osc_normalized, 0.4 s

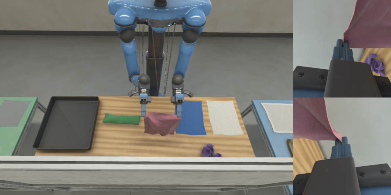R 592 -96 404, 94 0 -34, 34 0 94, 2. L 593 120 405, 94 0 -33, -33 -1 -94, 2. Base. Camera 1026 -81 1278, -54 0 -84, -1 100 1

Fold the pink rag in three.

[0.000, 0.000, 0.000, 0.000, 0.000, 0.000, 1.00, 0.000, 0.000, 0.000, 0.000, 0.000, 0.000, 1.00, 0.000, 0.000, 0.000]
